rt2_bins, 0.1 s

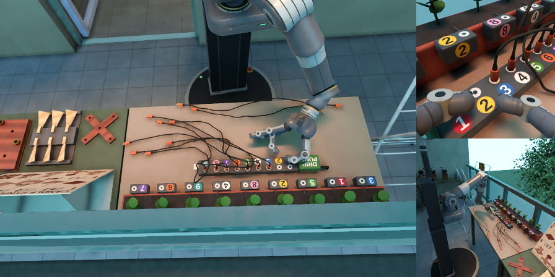R 639 79 61, 63 -62 -46, -72 -69 -7, 24, tips 0 -25 158, 30 125 157, 0 22 160, -30 125 157. Base. Camera 961 -172 1009, -42 0 -91, 13 99 -7

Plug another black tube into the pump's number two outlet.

0 126 132 129 139 137 129 216 128 128 128 128 128 128 128 128 128 128 128 128 128 128 128
